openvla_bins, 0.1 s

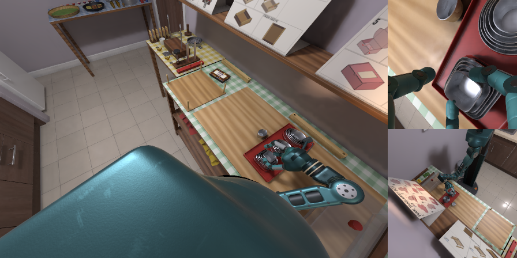R 346 113 590, -27 -1 96, 38 92 12, 50, tips 0 -34 152, 29 17 153, -29 17 152. Base. Head 49 59. Camera 651, 0 -52 -85

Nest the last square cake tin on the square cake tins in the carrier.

128 126 126 128 128 128 123 128 124 128 134 131 128 122 131 129 128 128 128 128 128
